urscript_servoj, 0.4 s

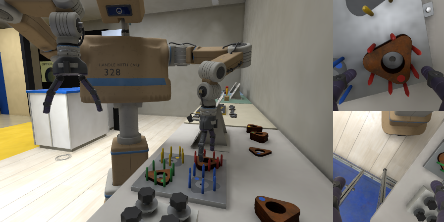R joints 115 19 -101 102 -83 22 82, 375 -163 267, 0 0 -100, 0 100 0, 126, tips 0 -74 146, 0 74 147. L joints 87 42 -109 109 -71 -9 111, 344 288 73, 0 0 -100, -71 70 0, 100, tips 0 59 146, 0 -58 147. Torso joints 614. Base. Camera 984 -7 352, -96 21 -17, 21 98 0
servoj([2.0064, 0.3340, -1.7606, 1.7789, -1.4439, 0.3870, 1.4308]) # right
rq_move(0) # right
set_thumb([0.000, -0.074, 0.146]) # right
set_index([0.000, 0.074, 0.147]) # right
servoj([1.5239, 0.7344, -1.8937, 1.9028, -1.2418, -0.1584, 1.9419]) # left
rq_move(53) # left
set_thumb([0.000, 0.059, 0.146]) # left
set_index([0.000, -0.058, 0.147]) # left
set_torso([0.614])
set_base([0.000, 0.000, 0.0000])

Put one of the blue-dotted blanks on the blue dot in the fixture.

servoj([1.6559, 0.9555, -1.9756, 1.9061, -1.2347, -0.0709, 1.9603]) # left
set_base([0.000, 0.000, -0.0001])
